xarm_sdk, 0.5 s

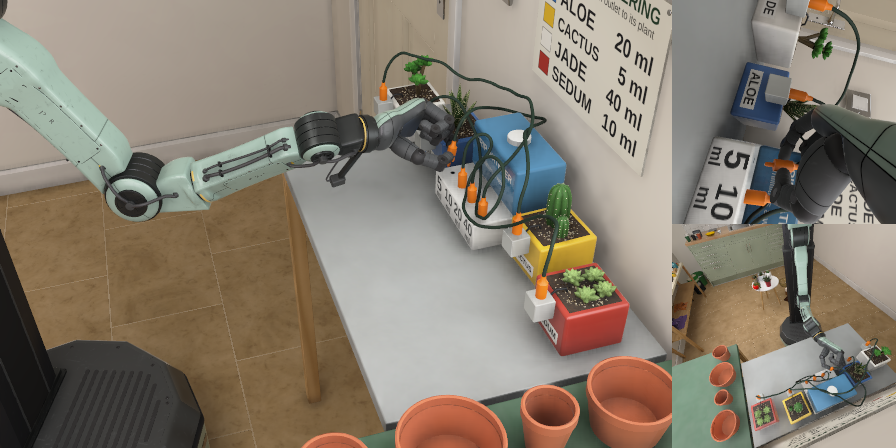R 857 93 99, 91 -19 -37, 28 94 20, 2, tips 22 39 129, 29 66 131, 8 54 75, -14 52 67. Camera 792 -1160 907, -10 79 -61, 99 9 -5
arm.set_servo_cartesian([857.0, 93.2, 99.3, 151.6, 64.8, 137.2])
arm.set_gripper_position(17)
arm.move_thumb(21.5, 38.7, 129.3)
arm.move_index(28.7, 66.1, 131.0)
arm.move_middle(8.3, 54.0, 75.4)
arm.move_ring(-13.5, 51.9, 67.0)

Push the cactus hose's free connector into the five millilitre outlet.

arm.set_servo_cartesian([857.1, 93.3, 99.2, 151.7, 64.9, 137.4])
arm.set_gripper_position(0)
arm.move_thumb(24.9, 50.7, 124.3)
arm.move_index(27.4, 56.0, 125.0)
arm.move_middle(8.3, 54.4, 75.9)
arm.move_ring(-13.5, 51.4, 67.5)
